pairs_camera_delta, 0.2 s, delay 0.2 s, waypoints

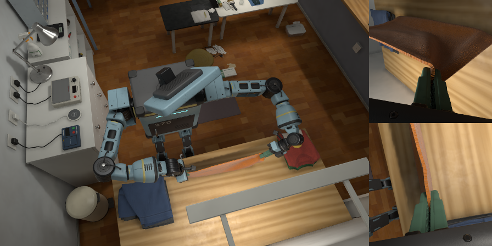R 14 282 1380, 36 33 87, 24 87 -43, 3. L 448 192 1428, -67 51 54, 73 31 61, 3. Base. Camera 2414, -1 -44 -90

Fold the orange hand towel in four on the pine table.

R: position x=+6 y=+24 z=-2 rotation rx=-0.2 ry=+0.1 rz=-0.1 grip=-3 | L: position x=+5 y=+24 z=-2 rotation rx=+0.6 ry=-0.9 rz=-1.4 grip=-2 | base forward=+0 left=+0 turn_left=+0.0
